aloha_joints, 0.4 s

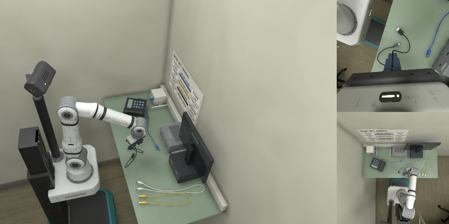R joints 10 -3 119 10 73 -133, 395 -23 155, -11 19 -97, 87 49 0, 2. Torso joints 427. Base. Camera 187 -1031 1458, 27 66 -70, 96 -28 10
[0.181, -0.053, 2.073, 0.177, 1.274, -2.326, 0.02, 0.427, 0.000, 0.000, 0.000]

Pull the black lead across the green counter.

[0.347, 0.021, 2.225, 0.130, 1.058, -2.558, 0.00, 0.427, 0.000, 0.000, 0.000]
